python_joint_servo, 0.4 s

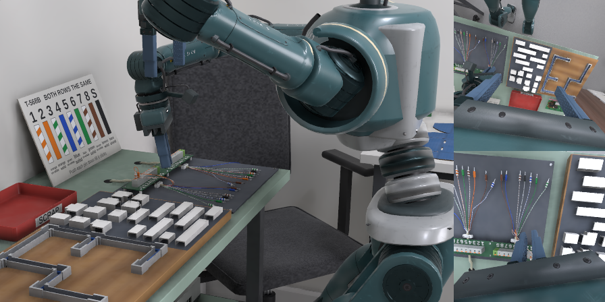R joints 88 7 -95 77 -81 90 -126, 439 23 881, -18 -4 -98, -29 96 1, 11. L joints 132 50 -98 113 -56 102 -116, 353 200 1126, 0 0 -100, 0 100 0, 110. Torso joints 349. Base. Camera -212 1418 1376, 33 -90 -29, -94 -35 1
right.servo_j([1.543, 0.114, -1.657, 1.351, -1.421, 1.578, -2.207])
right.gripper.move(0.011)
left.servo_j([2.298, 0.879, -1.719, 1.971, -0.981, 1.772, -2.021])
left.gripper.move(0.110)
torso.move(0.349)
base.move(0.000, 0.000, 0.000)

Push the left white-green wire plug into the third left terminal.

right.servo_j([1.467, 0.058, -1.630, 1.180, -1.261, 1.678, -2.139])
